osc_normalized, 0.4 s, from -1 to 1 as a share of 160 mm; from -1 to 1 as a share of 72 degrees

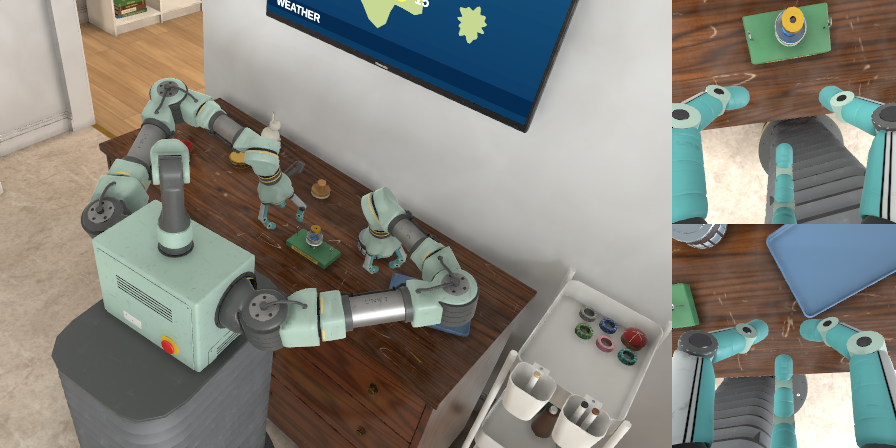R 480 -262 170, 31 -3 -95, -65 -73 -19, 34, tips 0 -25 146, 22 13 147, -22 12 147. L 452 32 183, 30 -14 -94, 23 -95 21, 69, tips 0 43 146, 37 -21 147, -37 -21 146. Base. Camera -579 -641 1216, 68 34 -65, 53 -84 12

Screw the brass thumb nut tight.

[0.000, 0.000, 0.000, 0.000, 0.000, 0.000, 0.52, 0.000, 0.000, 0.000, 0.000, 0.000, 0.000, 0.000, 0.000, 0.000, -0.028, 0.013, 0.010, 0.000, 0.000, 0.000, 0.01, 0.000, 0.000, 0.000, 0.000, 0.000, 0.000, 0.000, 0.000, 0.000, 0.000, 0.000, 0.000]
